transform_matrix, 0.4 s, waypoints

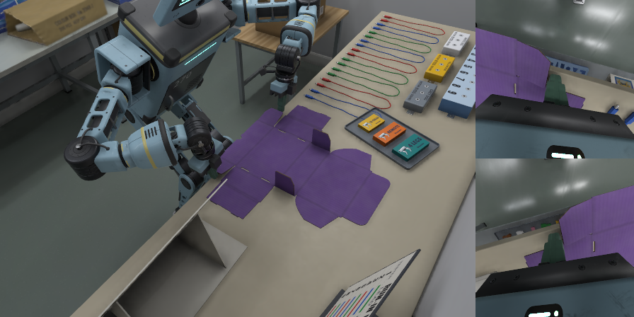R 441 -287 23, 0 17 -99, 1 99 16, 0. L 443 113 22, 0 -16 -99, 1 99 -16, 0. Base. Camera 1027 -837 913, -46 53 -72, 80 60 -7
right matrix: -1.000 0.014 -0.003 0.441 0.014 0.986 0.165 -0.287 0.006 0.165 -0.986 0.023; gripper: 0.000
left matrix: -1.000 0.006 -0.001 0.443 0.006 0.987 -0.161 0.113 0.000 -0.161 -0.987 0.022; gripper: 0.000
base: 0.000 0.000 0.000

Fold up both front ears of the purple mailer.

right matrix: -1.000 0.015 -0.002 0.443 0.014 0.959 0.282 -0.246 0.007 0.282 -0.959 0.061
left matrix: -1.000 0.004 -0.002 0.445 0.004 0.960 -0.280 0.073 0.001 -0.280 -0.960 0.060
